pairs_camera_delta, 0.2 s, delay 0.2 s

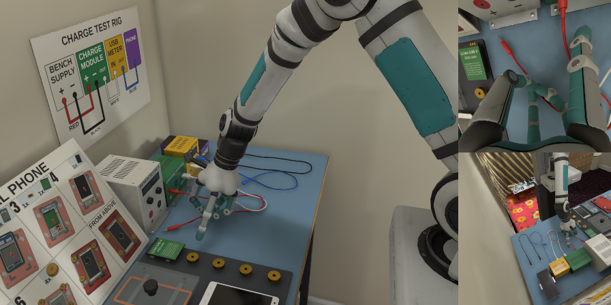R -54 154 979, -30 85 42, 94 19 28, 0, tips 0 -6 134, 95 -31 143, 6 4 136, -6 3 136, -89 -29 145. Base. Camera 647, -4 -87 -50

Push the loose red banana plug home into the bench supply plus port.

position x=+48 y=-9 z=+2 rotation rx=+0.3 ry=+2.5 rz=+1.3 grip=+1 thumb thumb_x=+0 thumb_y=+12 thumb_z=-11 index index_x=+5 index_y=-2 index_z=-4 middle middle_x=-9 middle_y=-9 middle_z=-9 ring ring_x=+10 ring_y=-9 ring_z=-9 little little_x=+0 little_y=+0 little_z=+0 | base forward=+0 left=+0 turn_left=+0.0
